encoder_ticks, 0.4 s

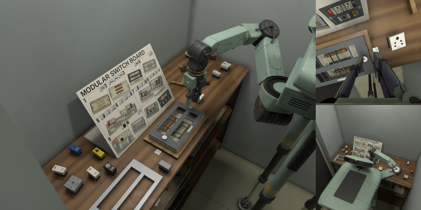R joints 67 110 -69 134 -62 91 88, 536 33 887, 0 -1 -100, -29 -96 1, 27. Torso joints 561. Base. Camera 235 741 1566, 41 -60 -69, -82 -57 1
2808,3294,1261,3568,1347,3085,3046,27,561,0,0,2048

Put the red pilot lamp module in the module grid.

2914,3235,1262,3511,1303,3177,2662,55,562,0,0,2048
